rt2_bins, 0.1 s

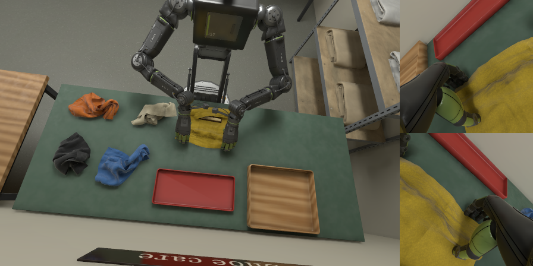R 553 -117 15, 2 0 -100, 100 5 2, 69, tips 14 3 124, 21 85 125, 4 89 125, -12 87 122, -28 87 109. L 569 91 15, 2 -1 -100, -100 5 -2, 70, tips 14 -2 124, 21 -88 126, 4 -87 125, -12 -87 121, -27 -86 109. Base. Camera 899 -91 1005, -34 4 -94, -9 99 8

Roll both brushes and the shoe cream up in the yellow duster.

0 127 128 128 128 128 128 101 128 128 128 128 127 128 128 127 128 128 127 128 128 127 128 127 128 128 128 127 129 96 128 128 128 128 129 128 128 129 128 128 129 128 128 129 128 128 128 128
